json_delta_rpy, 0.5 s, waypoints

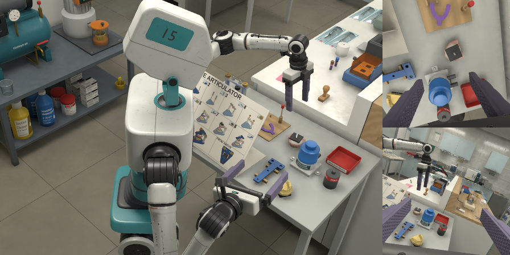R 341 -254 1247, 59 80 -7, 79 -56 23, 128. L 580 299 1082, 15 -7 -99, 78 62 8, 84. Base. Camera 67 -1227 2218, 5 77 -64, 100 -2 5

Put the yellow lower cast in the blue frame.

{"right": {"position": {"x": -0.2, "y": 0.0, "z": -0.2}}, "left": {"position": {"x": -37.2, "y": -163.4, "z": -97.3}, "rotation": {"roll": 3.4, "pitch": 5.4, "yaw": -14.9}}, "base": {"forward": -0.3, "left": 0.0, "turn_left": 0.0}}
